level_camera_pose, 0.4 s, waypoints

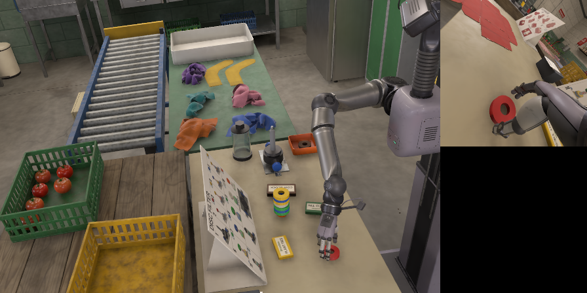R 245 1067 939, 9 99 -5, -55 1 -84, 65, tips 13 2 105, 20 80 106, 5 79 105, -8 33 55. Base. Camera 1093, -6 56 83, 99 10 0
R561767485509599495445501416065t500500500i500500500m500500500r500500500 B500500500

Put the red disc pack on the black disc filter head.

R561771485509599495445501416036t500512499i500487500m500488500r500500501
